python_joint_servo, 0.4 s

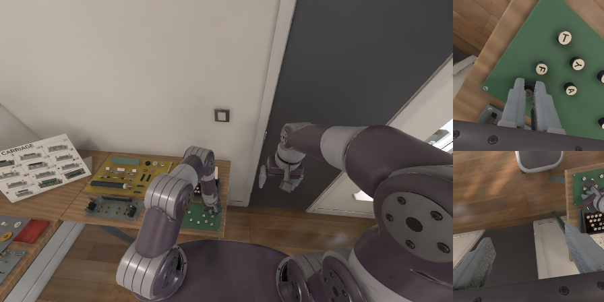R joints -11 -5 6 124 0 55 11, 321 -140 442, 0 0 -100, 0 100 0, 94. L joints -12 57 38 85 7 0 31, 377 119 20, 0 0 -100, -44 90 0, 14. Torso joints 862. Base. Camera 21 7 929, 67 6 -74, 9 -100 0
right.servo_j([-0.188, -0.089, 0.109, 2.165, 0.000, 0.957, 0.188])
right.gripper.move(0.094)
left.servo_j([-0.216, 1.000, 0.660, 1.482, 0.121, -0.003, 0.546])
left.gripper.move(0.014)
torso.move(0.862)
base.move(0.000, 0.000, 0.000)

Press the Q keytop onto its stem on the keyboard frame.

right.servo_j([-0.189, -0.087, 0.109, 2.164, 0.000, 0.957, 0.189])
left.servo_j([-0.163, 0.944, 0.640, 1.520, 0.077, 0.042, 0.454])
left.gripper.move(0.010)
